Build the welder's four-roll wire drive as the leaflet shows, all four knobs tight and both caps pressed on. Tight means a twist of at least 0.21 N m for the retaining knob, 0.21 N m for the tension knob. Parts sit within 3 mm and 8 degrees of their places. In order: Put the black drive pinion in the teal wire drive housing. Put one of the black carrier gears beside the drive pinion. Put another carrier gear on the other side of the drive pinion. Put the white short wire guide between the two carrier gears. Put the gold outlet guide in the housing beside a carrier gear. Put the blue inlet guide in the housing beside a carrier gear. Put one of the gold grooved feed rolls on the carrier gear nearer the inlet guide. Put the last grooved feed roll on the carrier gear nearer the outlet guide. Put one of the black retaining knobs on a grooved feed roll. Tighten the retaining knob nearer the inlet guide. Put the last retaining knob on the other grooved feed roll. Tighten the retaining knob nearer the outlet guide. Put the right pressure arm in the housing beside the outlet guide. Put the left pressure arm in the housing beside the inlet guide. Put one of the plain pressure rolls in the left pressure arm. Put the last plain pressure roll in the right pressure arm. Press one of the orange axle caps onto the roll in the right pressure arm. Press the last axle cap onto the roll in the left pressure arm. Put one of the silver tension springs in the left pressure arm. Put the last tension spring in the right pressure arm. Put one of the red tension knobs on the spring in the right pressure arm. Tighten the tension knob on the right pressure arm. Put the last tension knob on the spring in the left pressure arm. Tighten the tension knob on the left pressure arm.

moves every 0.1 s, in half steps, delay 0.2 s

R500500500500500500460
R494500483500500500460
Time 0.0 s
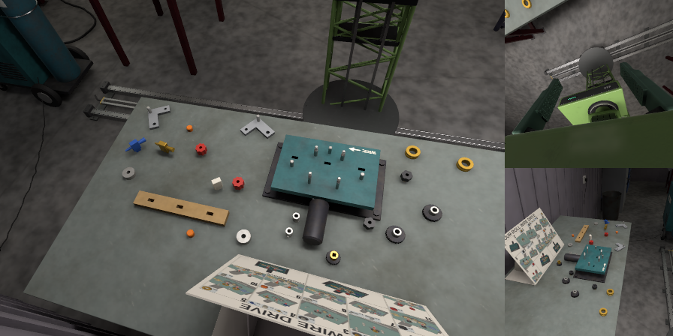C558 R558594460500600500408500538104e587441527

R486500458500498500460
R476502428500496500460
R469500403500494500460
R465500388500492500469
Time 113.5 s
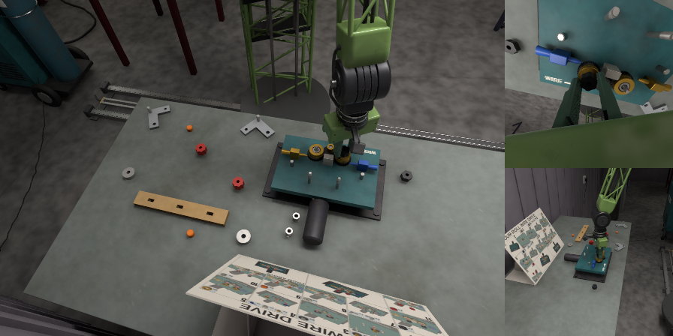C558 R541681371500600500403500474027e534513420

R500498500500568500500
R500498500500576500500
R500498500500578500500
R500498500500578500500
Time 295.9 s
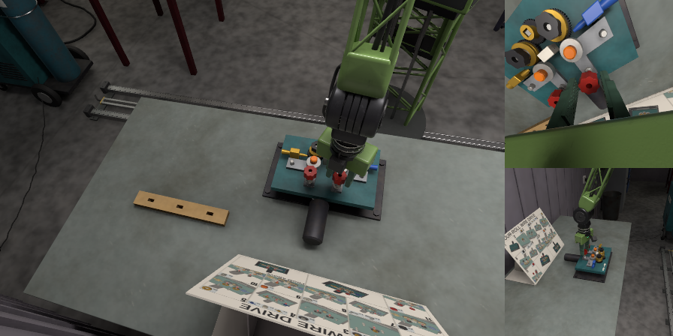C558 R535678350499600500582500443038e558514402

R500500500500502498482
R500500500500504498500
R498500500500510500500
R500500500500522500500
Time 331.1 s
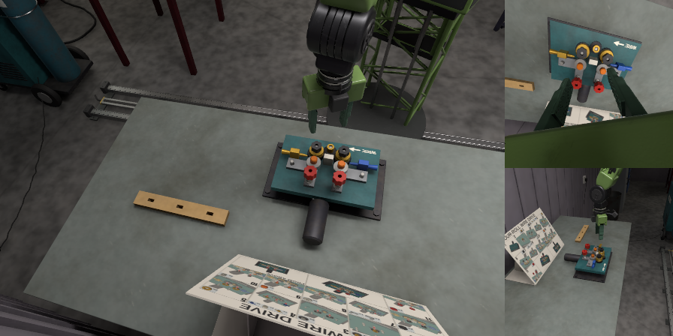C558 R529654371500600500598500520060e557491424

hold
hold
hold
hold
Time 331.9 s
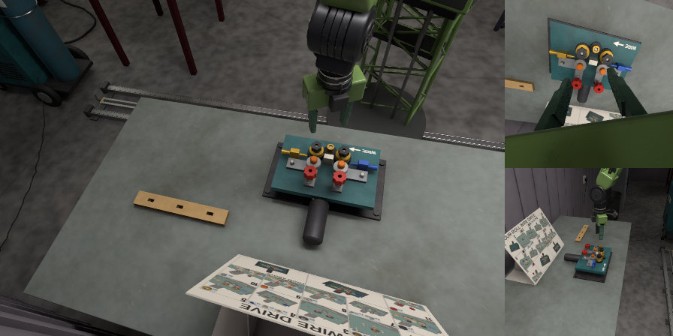C558 R529654371500600500598500520060e557491424

done
